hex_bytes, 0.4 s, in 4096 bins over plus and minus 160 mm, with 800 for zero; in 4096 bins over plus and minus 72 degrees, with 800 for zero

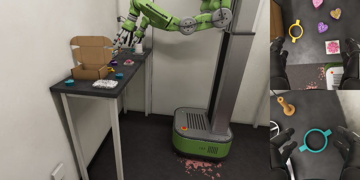R -17 252 1558, -48 83 27, 49 0 87, 89, tips 18 -52 147, 18 52 147, -18 52 147, -18 -52 147. L -84 165 1030, -42 91 5, 36 11 92, 126, tips 18 74 147, 18 -74 147, -18 -74 147, -18 74 147. Base. Camera 1115, -1 43 90, 100 3 0

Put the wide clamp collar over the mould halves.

76A7FC96B8008008004B5800800800800800800800800800800800800800800800800800800000800800800800800800800800800800800800800800800
